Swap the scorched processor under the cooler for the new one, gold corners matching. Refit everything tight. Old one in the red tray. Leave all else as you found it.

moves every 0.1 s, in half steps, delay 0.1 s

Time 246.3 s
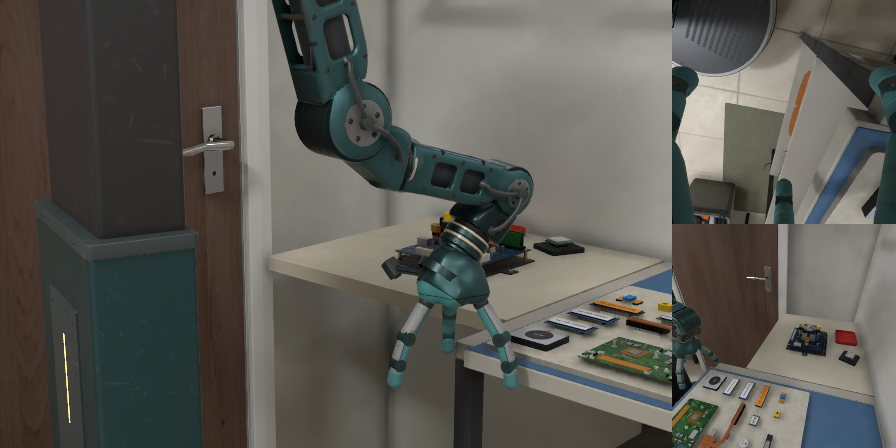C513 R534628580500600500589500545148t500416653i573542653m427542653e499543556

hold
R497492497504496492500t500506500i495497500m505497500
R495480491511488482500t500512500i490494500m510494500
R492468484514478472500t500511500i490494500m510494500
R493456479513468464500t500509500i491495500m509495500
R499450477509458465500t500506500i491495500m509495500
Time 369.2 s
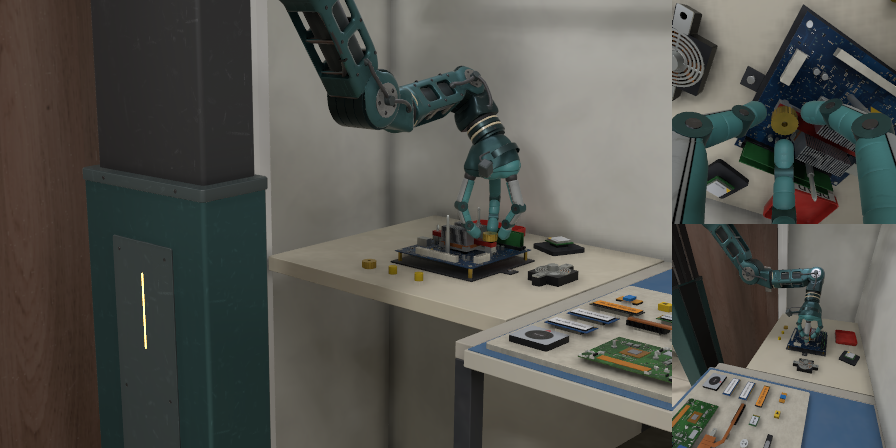C513 R564610695500600500430500571035t500474653i522513653m478513653e508549658

hold
hold
Rt500505500i496498500m504498500
Rt500510500i491495500m509495500
Rt500503499i496498499m504498499
Rt500502500i498499500m501499500
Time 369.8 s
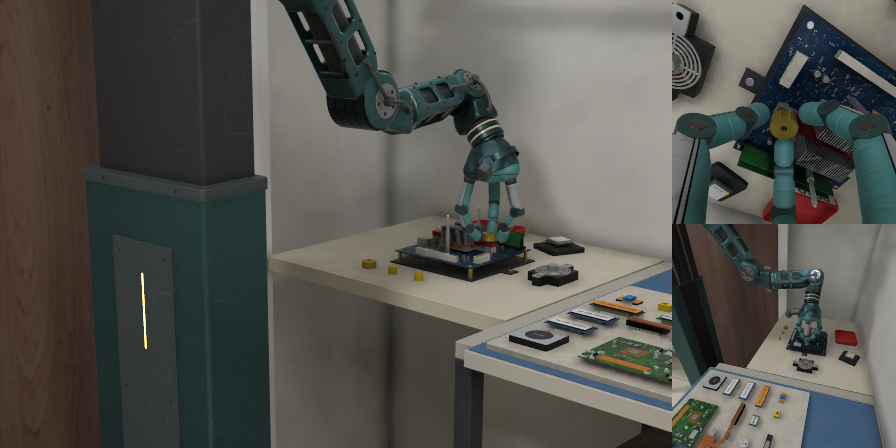C513 R564610695500600500430500571026t500479653i519511653m481511653e508549658

Rt500503499i497498499m503498499
Rt500509497i490494496m510494496
Rt500513494i484491491m517490491
Rt500515493i481489489m520489489
Ri481489489m520489488
hold
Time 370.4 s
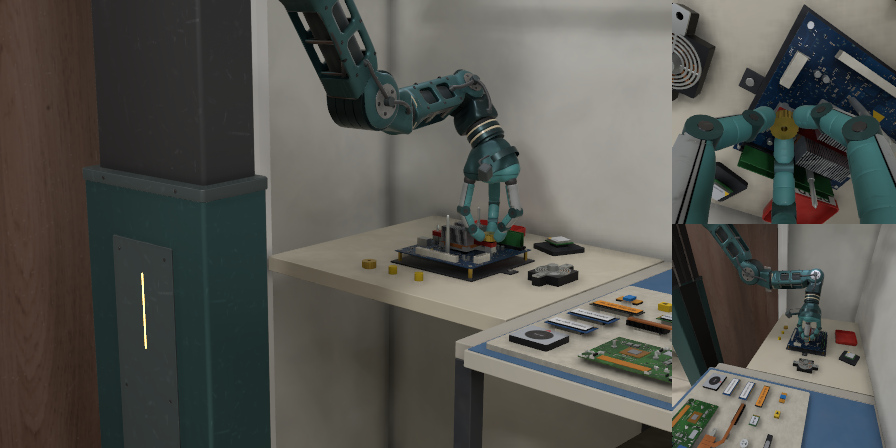C513 R564610695500600500430500571019t500483652i515509652m484509652e508549658

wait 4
R499496503
hold
hold
hold
R500494500
R500494500
R500496500
R500496500
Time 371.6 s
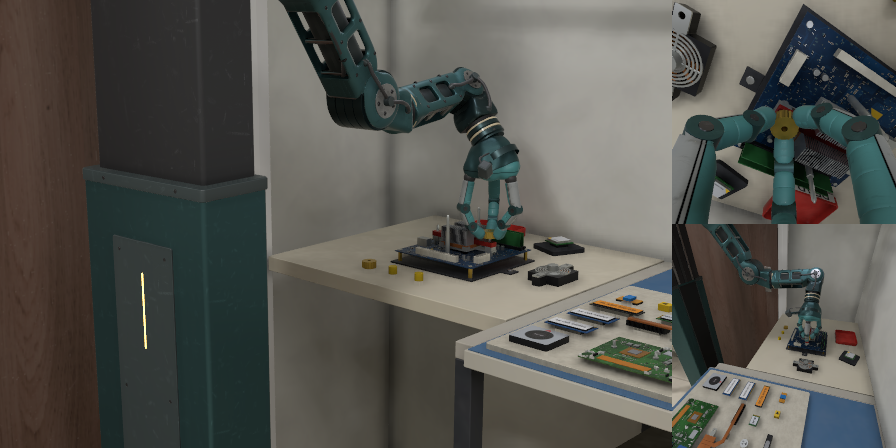C513 R564609695500600500430500571018t500483652i515509652m484509652e508549658

R500494500
R500488500
R494484496
R479488476
R458496451
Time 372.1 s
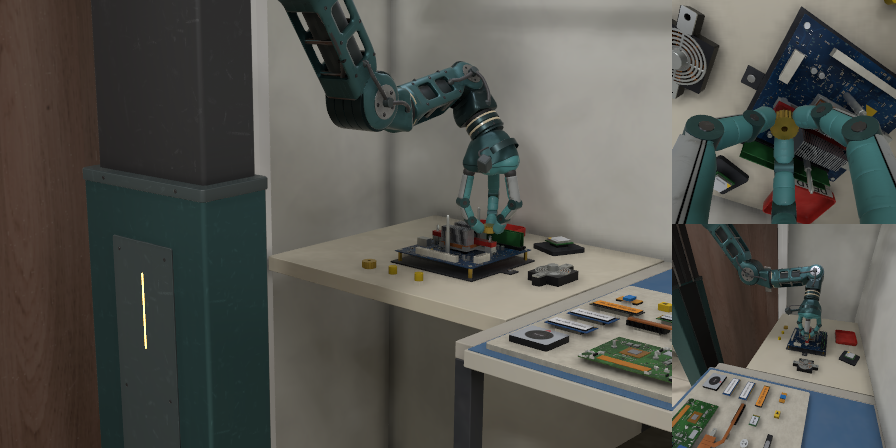C513 R563606694500600500430500571018t500483652i515509652m484509652e508549657

R440510430
R430524420
R430536418
R436544425
R454548446
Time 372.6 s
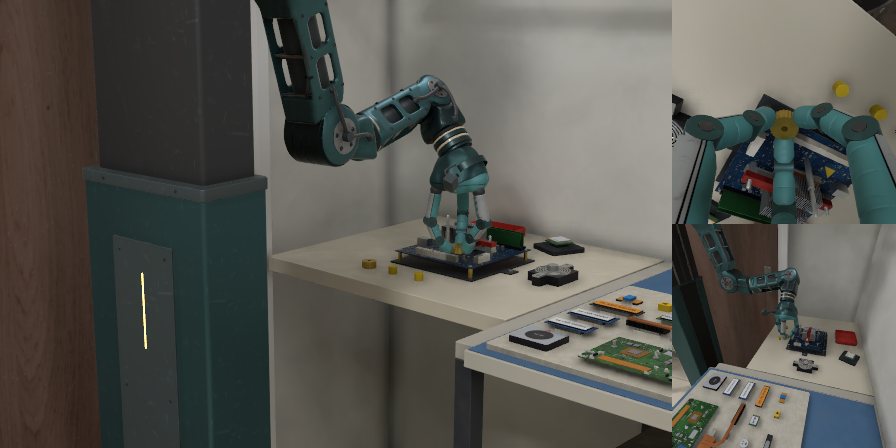C513 R546612675501600500430500571018t500483652i515509652m484509652e492559639

R473546469
R487538487
R497528497
R500514500
hold
